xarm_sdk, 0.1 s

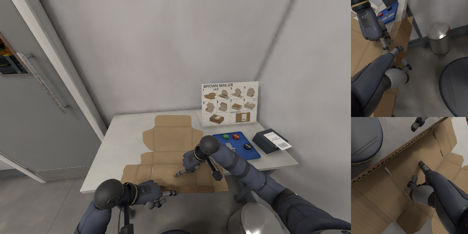R 416 -153 803, 25 -37 -89, -3 92 -39, 0, tips 31 83 87, 27 150 88, 6 40 64, -10 38 58, -21 38 55. L 278 51 812, -13 -2 -99, -41 91 4, 0, tips 31 -83 87, 32 -141 99, 6 -40 64, -9 -38 59, -21 -38 54. Base. Camera 134 -12 1381, 76 -11 -64, -14 -99 0
right.set_servo_cartesian([415.7, -152.9, 803.0, -156.2, 12.5, -172.4])
right.set_gripper_position(0)
right.move_thumb(31.4, 83.3, 86.9)
right.move_index(27.2, 149.8, 88.5)
right.move_middle(5.5, 40.2, 64.1)
right.move_ring(-10.3, 38.1, 58.4)
right.move_little(-21.2, 37.7, 54.5)
left.set_servo_cartesian([278.0, 50.8, 812.1, 177.6, -7.4, -155.4])
left.set_gripper_position(0)
left.move_thumb(31.5, -83.3, 87.2)
left.move_index(32.0, -140.6, 99.3)
left.move_middle(5.5, -39.9, 63.7)
left.move_ring(-9.4, -37.8, 58.9)
left.move_little(-20.8, -37.7, 54.2)
base.move(0.0, 0.0, 0.0)

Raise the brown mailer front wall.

right.set_servo_cartesian([413.5, -154.9, 798.0, -153.7, 12.0, -170.9])
right.move_index(35.2, 140.5, 99.9)
right.move_middle(5.5, 40.3, 64.1)
right.move_ring(-10.4, 38.0, 58.6)
right.move_little(-20.6, 37.9, 54.3)
left.set_servo_cartesian([262.3, 55.2, 806.1, 177.3, -7.8, -157.9])
left.move_thumb(31.7, -83.3, 87.4)
left.move_index(28.0, -143.6, 96.3)
left.move_middle(5.5, -39.7, 64.5)
left.move_ring(-9.5, -37.7, 58.9)
left.move_little(-21.8, -37.7, 55.1)
